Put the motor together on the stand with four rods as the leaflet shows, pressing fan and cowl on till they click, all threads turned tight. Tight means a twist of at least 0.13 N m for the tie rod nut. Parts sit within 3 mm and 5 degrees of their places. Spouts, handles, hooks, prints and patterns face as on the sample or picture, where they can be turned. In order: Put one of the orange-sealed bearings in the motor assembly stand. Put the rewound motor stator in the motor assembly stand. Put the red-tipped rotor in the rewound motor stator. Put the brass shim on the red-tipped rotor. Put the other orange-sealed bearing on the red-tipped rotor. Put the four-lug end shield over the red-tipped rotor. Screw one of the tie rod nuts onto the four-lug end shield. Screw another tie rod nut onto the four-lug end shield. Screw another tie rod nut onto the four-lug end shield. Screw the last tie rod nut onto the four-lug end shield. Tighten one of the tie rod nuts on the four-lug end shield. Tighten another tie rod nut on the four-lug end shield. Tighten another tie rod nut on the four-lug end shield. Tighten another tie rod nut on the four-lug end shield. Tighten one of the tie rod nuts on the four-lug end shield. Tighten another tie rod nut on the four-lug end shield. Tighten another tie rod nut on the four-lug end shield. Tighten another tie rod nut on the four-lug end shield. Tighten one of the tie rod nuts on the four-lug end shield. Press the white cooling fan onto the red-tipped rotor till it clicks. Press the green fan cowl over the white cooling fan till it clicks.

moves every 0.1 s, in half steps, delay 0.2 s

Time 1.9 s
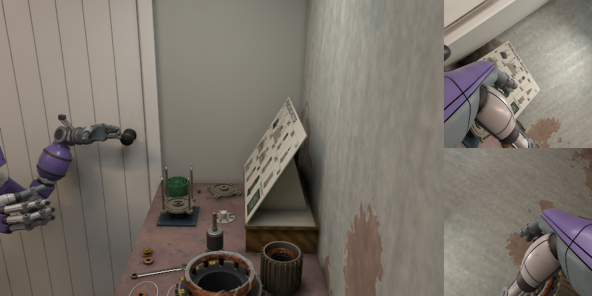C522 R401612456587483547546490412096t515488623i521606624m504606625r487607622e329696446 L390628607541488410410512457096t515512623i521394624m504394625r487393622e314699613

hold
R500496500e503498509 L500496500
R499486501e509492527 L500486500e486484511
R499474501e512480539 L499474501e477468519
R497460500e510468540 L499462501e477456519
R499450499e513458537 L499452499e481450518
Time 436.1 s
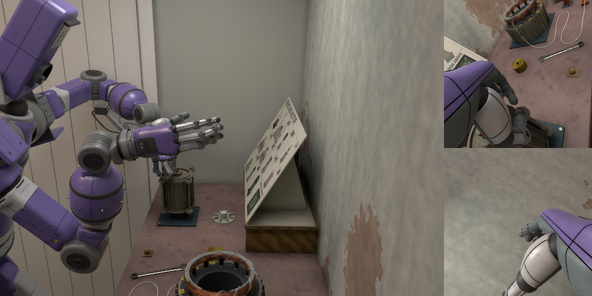C522 R485572464579482559559490420096t515488623i521606624m504606625r487607622e414655472 L448653569500600500431499572010t518471606i518436608m506456569r490460562e379590636

L503498503499456499500m500500502r500500501
L503498500499480499500m500500502
L500502500
Lm500500501
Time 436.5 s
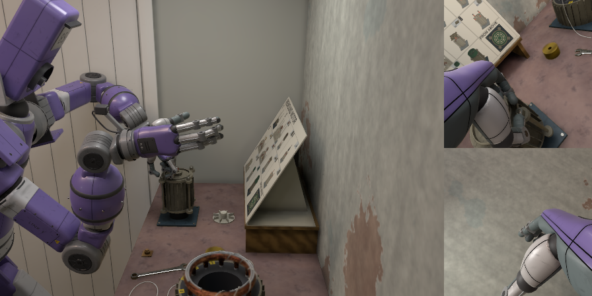C522 R485572464579482559559490420096t515488623i521606624m504606625r487607622e415655472 L449653569500600500406500535009t517470606i517435608m506456573r490460565e379592636

hold
L500502500
L500506500
L500508500
L500508500
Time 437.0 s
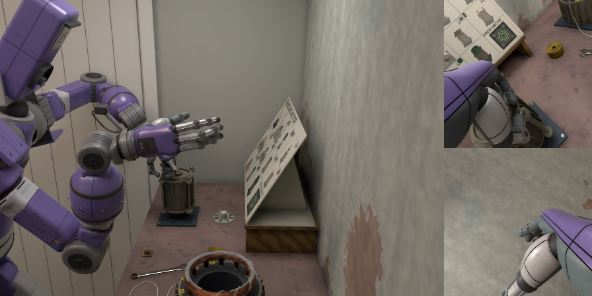C522 R485572464579482559559490420096t515488623i521606624m504606625r487607622e415655472 L449653569500600499406500533009t517470607i517435608m506456574r490460566e379592636

L500508500500498500500
hold
hold
Li500501500
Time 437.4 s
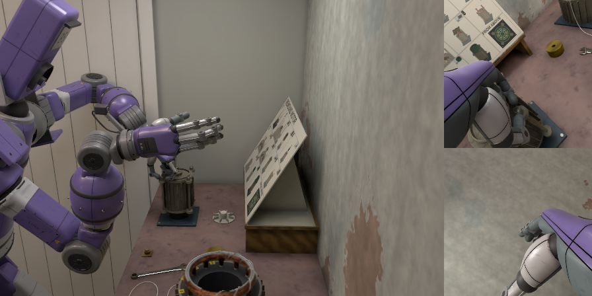C522 R485572464579483559559490420096t515488623i521606624m504606625r487607622e415655472 L449655569500600499405500532009t517470607i517435608m506456574r490460566e380593636

Lt500495500i501505500
hold
Li500506500
Lt500502500i500506500
Li500506499
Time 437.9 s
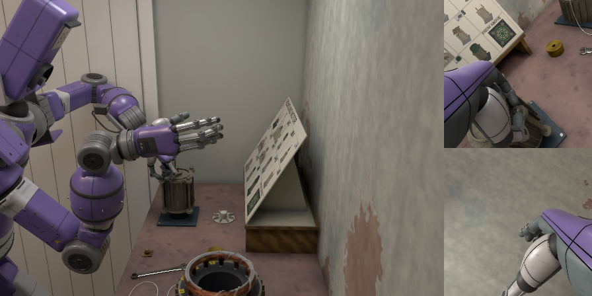C522 R485572464579482559559490420096t515488623i521606624m504606625r487607622e415655472 L448655569500600499405500532004t517467607i518440608m506456574r490460566e380593636

Li500503499
Lt501491495i502508494m500500498r500500499
Lt502482490i503515489m500500497r500500497
Lt503477486i505520484m500500497
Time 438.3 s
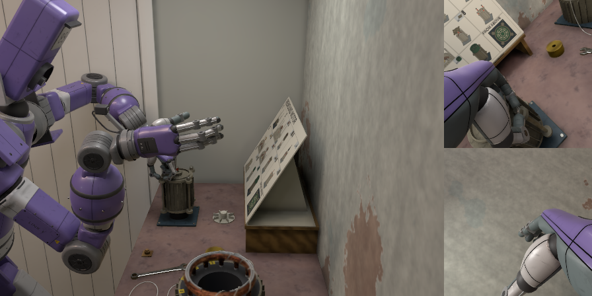C522 R485572464579483559559490420096t515488623i521606624m504606625r487607622e415655472 L449655569500600499405500532004t517469607i519444608m506456574r490460566e380593636

Lt503478487i504520485m500500497r500500497
Lt503477486i505522484m500500497r500500497
Lm500500497
Li505522483m500500497r500500497
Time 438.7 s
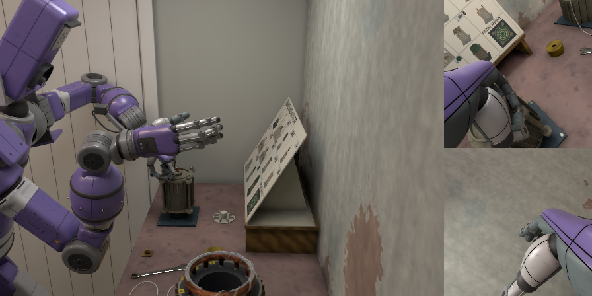C522 R485572464579482559559490420096t515488623i521606624m504606625r487607622e415655472 L449655569500600499405500532001t517466607i519444608m506456570r490460562e380593636

hold
Lm500500497r500499497
hold
Lm500500497r500499498
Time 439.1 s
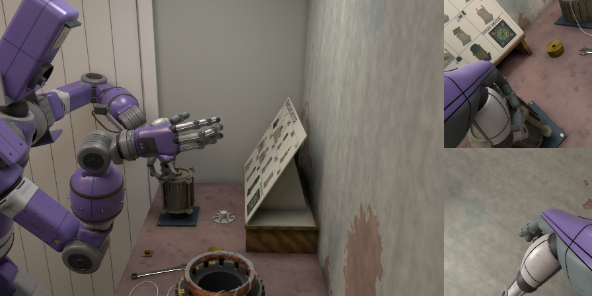C522 R485572464579482559559490420096t515488623i521606624m504606625r487607622e415655472 L449655569500600499405501532001t517466607i519444609m506456567r490460559e380593636

L500502500500504500500
L500500500500516500500
L501500499501524501500m500499499r500498499
L501500499500528500500
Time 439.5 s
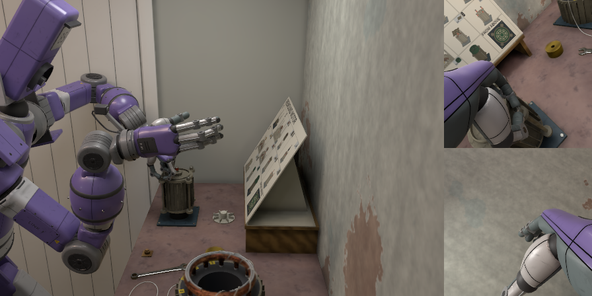C522 R485572464579482559559490420096t515488623i521606624m504606625r487607622e415655472 L449655569501600499406501535001t517466607i519444609m506456564r490459557e379593636

L501500499500530500500
L500500497500530500500
L500502497500532500500
L500502497500532500500
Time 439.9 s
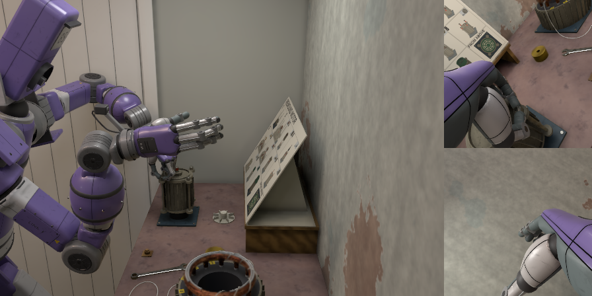C522 R485572464579483559559490420096t515488623i521606624m504606625r487607622e415655472 L449655569500600500416500554002t520467607i518444609m506455563r490457556e378593636

L500502497500528500500
L499502496500516500500
hold
hold
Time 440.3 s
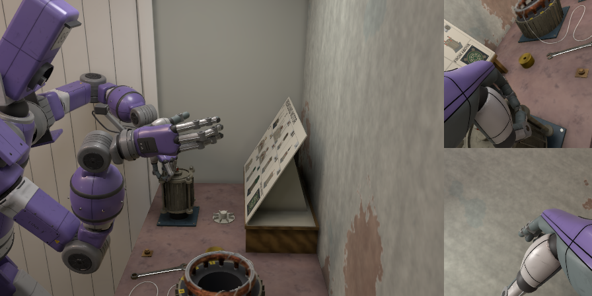C522 R485572464579483559559490420096t515488623i521606624m504606625r487607622e415655472 L449654569500600499428501570002t522467607i518444609m506455563r490457556e379593636

Lt498477484i506523481
hold
L497502497500504500500
L497502497500512500500
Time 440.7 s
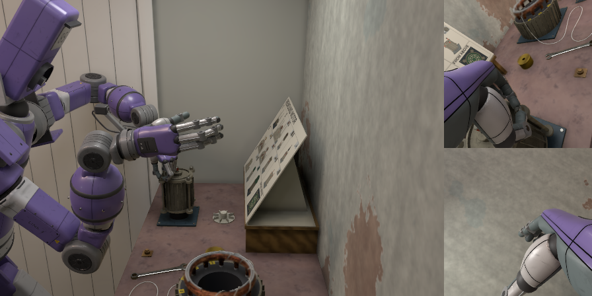C522 R485572464579483559559490420096t515488623i521606624m504606625r487607622e415655472 L449654569500600499429501570002t521467607i518444609m506455563r490457556e379593636

L497502497501516501500
L497502497501512501500
hold
hold
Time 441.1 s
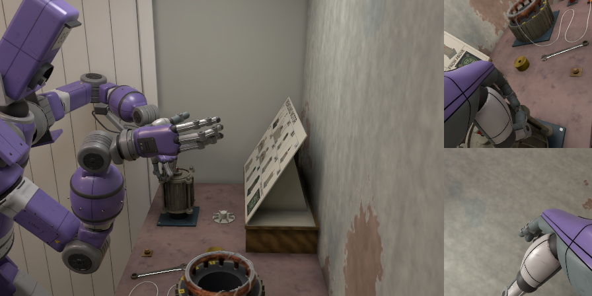C522 R485572464579483559559490419096t515488623i521606624m504606625r487607622e415655472 L449654569500600500434501575002t521467607i518444609m506455563r490457556e379593636

hold
Lt498480488i505520484
L499500499t498491495i502510494
Lt500501500i500500501
L499498499i500499500
L499488499t500502500i500498500
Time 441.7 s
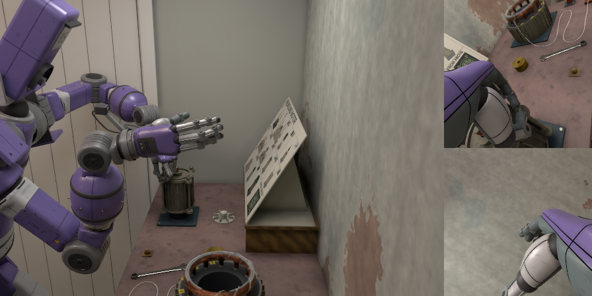C522 R485572464579483559559490420096t515488623i521606624m504606625r487607622e415655472 L449654569500600500435500576002t521467607i518444609m506455563r490457556e380593636

L500476500500498500500t500503500i500498499
L503458500500490500500t500505500i499495499m500500501
L506450500500478500500t498504499i499493499m500501505r500502505e493482501
L516464499500452500500t497501499m500500506r500503506e501482499
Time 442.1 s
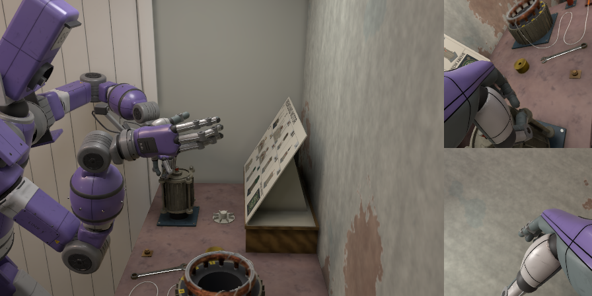C522 R485572464579482559559490420096t515488623i521606624m504606625r487607622e415655472 L449651568500600500434500575007t521470607i518441609m506455563r490457556e379592636

L524484499501428501500m500500506r500503507e519482493
L530498499500414500500t498499500m500500506r500501505e536486485
L533496499499408499500t499499500m500501505r500500504
L531498498499408499500
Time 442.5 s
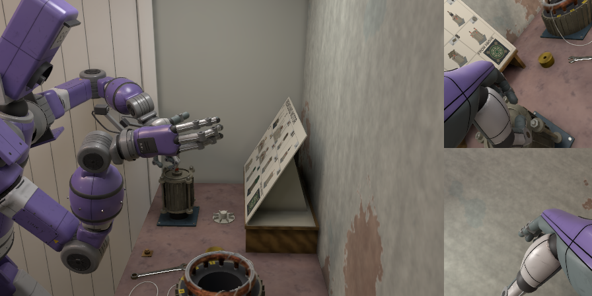C522 R485572464579483559559490419096t515488623i521606624m504606625r487607622e414655472 L453644569499600500410499543012t519472606i517435608m506456570r490460563e380589635

L530502499500408500500
L533502499500406500500m500500501e591478442
L531500498500408500500e588478436
L531500498501408501500e585488430
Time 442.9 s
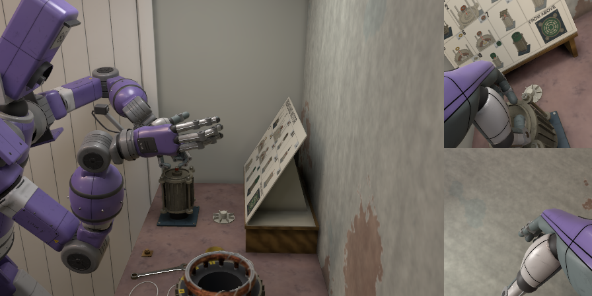C522 R485572464579483559558490419096t515488623i521606624m504606625r487607622e414655472 L459644569500600499403500476011t518471607i517435608m506457574r490460566e394586629

L530502499501408501500e580496424
L527504499501414501500e567500428
L524512499501420501500e556492431
L516526499500446500500e535496453
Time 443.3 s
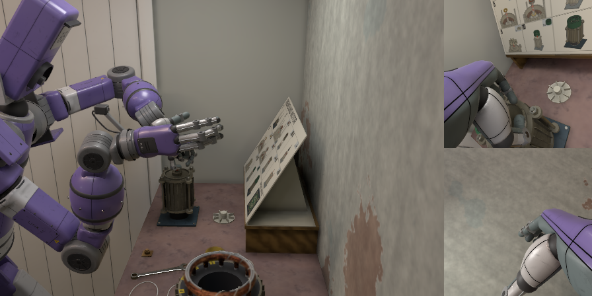C522 R485571464579482559558490419096t515488623i521606624m504606625r487607622e414655472 L466644568501600500439500421011t518471607i517435608m506457574r490460566e411583615

L510532499500474500500e521506472
L501536501500490500500
L500526500
L500516500500500500500
